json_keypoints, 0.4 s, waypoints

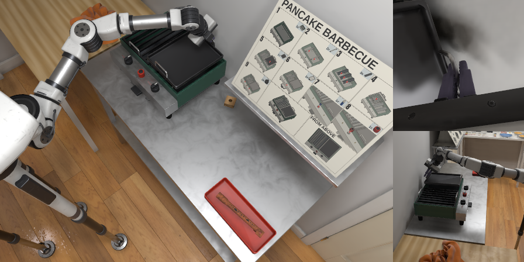R 965 -212 196, 56 -6 -83, 80 -25 55, 5. Base. Camera 158 -706 1133, 39 27 -88, 58 -82 0
{"arm": {"points": [898.3, -204.7, 295.8, 955.0, -208.4, 189.3, 975.2, -214.8, 203.3]}, "base": [0.0, 0.0, 0.000]}

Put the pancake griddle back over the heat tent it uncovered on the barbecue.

{"arm": {"points": [901.9, -205.0, 296.4, 955.0, -208.2, 188.3, 971.6, -213.3, 198.5]}}
